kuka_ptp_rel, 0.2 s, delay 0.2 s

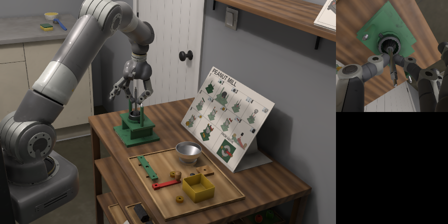R joints -1 40 26 81 -33 73 -109, 653 218 174, -2 8 -100, -45 89 8, 4, tips 0 -16 175, 30 94 176, 0 11 177, -30 94 176. Torso joints 758. Camera -350 -863 855, 67 60 -45, 68 -73 4

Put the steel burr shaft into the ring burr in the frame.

PTP_REL {A1 -0.03, A2 0.27, A3 -0.04, A4 0.23, A5 0.05, A6 -0.57, A7 0.28}
GRIP(0.0)
